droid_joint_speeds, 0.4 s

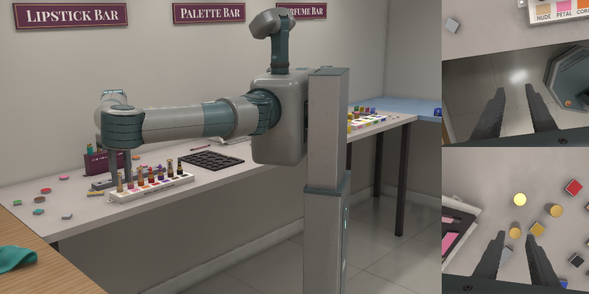R joints 85 102 -87 80 -89 89 -117, 316 -823 91, 0 0 -100, -100 -8 0, 36. L joints 100 66 -95 123 -84 92 32, 481 354 137, 0 0 -100, -43 -90 0, 36. Torso joints 684. Base. Camera -384 1532 622, 38 -89 -26, -92 -39 -3

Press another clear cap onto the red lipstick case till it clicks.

[-0.10, -0.02, -0.17, -0.03, 0.07, -0.26, -0.02, 0.72, 0.00, 0.00, 0.00, 0.00, 0.00, 0.00, 0.00, 0.72, 0.000, 0.000, 0.000, 0.000]
